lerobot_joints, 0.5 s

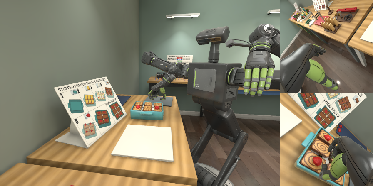R joints 113 31 -107 133 76 -100 136, 379 -132 974, 0 0 -100, 80 -60 0, 25, tips 16 19 106, 16 74 107, 6 43 75, -10 40 66, -21 39 59. L joints 105 82 -60 128 83 -109 63, 352 370 1140, 1 0 -100, -91 -42 -1, 96, tips 15 12 123, 21 -106 124, 4 -106 125, -13 -107 122, -28 -104 102. Torso joints 386. Base. Camera 954 623 1247, -49 -84 -23, -86 51 0
{"right_j1.pos": 112.9, "right_j2.pos": 30.8, "right_j3.pos": -106.9, "right_j4.pos": 132.7, "right_j5.pos": 75.7, "right_j6.pos": -100.1, "right_j7.pos": 135.6, "right_grip.pos": 26, "right_thumb_x.pos": 16.1, "right_thumb_y.pos": 19.1, "right_thumb_z.pos": 106.4, "right_index_x.pos": 16.4, "right_index_y.pos": 74.1, "right_index_z.pos": 107.2, "right_middle_x.pos": 6.3, "right_middle_y.pos": 43.2, "right_middle_z.pos": 74.6, "right_ring_x.pos": -9.7, "right_ring_y.pos": 40.1, "right_ring_z.pos": 65.9, "right_little_x.pos": -21.2, "right_little_y.pos": 39.0, "right_little_z.pos": 59.3, "left_j1.pos": 104.6, "left_j2.pos": 81.9, "left_j3.pos": -59.9, "left_j4.pos": 127.6, "left_j5.pos": 83.0, "left_j6.pos": -109.4, "left_j7.pos": 62.9, "left_grip.pos": 100, "left_thumb_x.pos": 15.0, "left_thumb_y.pos": 12.0, "left_thumb_z.pos": 123.1, "left_index_x.pos": 21.1, "left_index_y.pos": -105.7, "left_index_z.pos": 124.2, "left_middle_x.pos": 4.0, "left_middle_y.pos": -106.2, "left_middle_z.pos": 125.3, "left_ring_x.pos": -12.5, "left_ring_y.pos": -106.9, "left_ring_z.pos": 121.5, "left_little_x.pos": -28.1, "left_little_y.pos": -104.4, "left_little_z.pos": 102.2, "t1.pos": 385.7, "forward.pos": 0.0, "left.pos": 0.0, "turn_left.pos": 0.0}

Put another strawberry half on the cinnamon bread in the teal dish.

{"right_j1.pos": 116.1, "right_j2.pos": 30.7, "right_j3.pos": -107.2, "right_j4.pos": 132.2, "right_j5.pos": 78.4, "right_j6.pos": -99.0, "right_j7.pos": 134.6, "right_grip.pos": 26, "right_thumb_x.pos": 16.1, "right_thumb_y.pos": 19.4, "right_thumb_z.pos": 106.4, "right_index_x.pos": 16.4, "right_index_y.pos": 74.1, "right_index_z.pos": 107.1, "right_middle_x.pos": 6.4, "right_middle_y.pos": 43.2, "right_middle_z.pos": 74.2, "right_ring_x.pos": -9.8, "right_ring_y.pos": 40.2, "right_ring_z.pos": 65.8, "right_little_x.pos": -20.8, "right_little_y.pos": 39.0, "right_little_z.pos": 59.0, "left_j1.pos": 104.6, "left_j2.pos": 81.9, "left_j3.pos": -60.0, "left_j4.pos": 127.6, "left_j5.pos": 83.0, "left_j6.pos": -109.5, "left_j7.pos": 62.9, "left_grip.pos": 100, "left_thumb_x.pos": 15.0, "left_thumb_y.pos": 12.0, "left_thumb_z.pos": 123.1, "left_index_x.pos": 21.1, "left_index_y.pos": -105.6, "left_index_z.pos": 124.2, "left_middle_x.pos": 4.0, "left_middle_y.pos": -106.2, "left_middle_z.pos": 125.3, "left_ring_x.pos": -12.6, "left_ring_y.pos": -106.9, "left_ring_z.pos": 121.5, "left_little_x.pos": -28.1, "left_little_y.pos": -104.4, "left_little_z.pos": 102.2, "t1.pos": 385.6, "forward.pos": 0.2, "left.pos": 0.1, "turn_left.pos": 0.0}
